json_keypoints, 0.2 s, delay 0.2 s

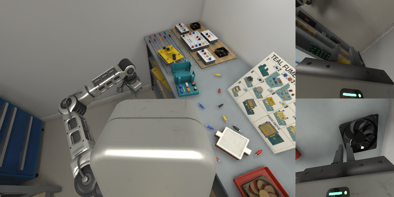R 342 -689 921, 0 0 -100, 58 -81 0, 11. L 489 282 997, 0 1 -100, 46 89 0, 30. Base. Camera 93 1 1640, 49 26 -83, 31 -94 -10
{"right": {"points": [342.2, -688.9, 1040.5, 332.9, -676.6, 920.5, 350.9, -701.6, 920.5]}, "left": {"points": [489.4, 281.7, 1117.4, 500.9, 304.5, 997.5, 477.8, 260.1, 997.3]}, "base": [0.0, 0.0, 0.000]}

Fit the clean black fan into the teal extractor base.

{"right": {"points": [342.3, -687.8, 1036.8, 333.1, -675.6, 916.8, 351.1, -700.6, 916.8]}, "left": {"points": [489.4, 281.8, 1117.3, 501.0, 304.6, 997.4, 477.8, 260.3, 997.2]}}
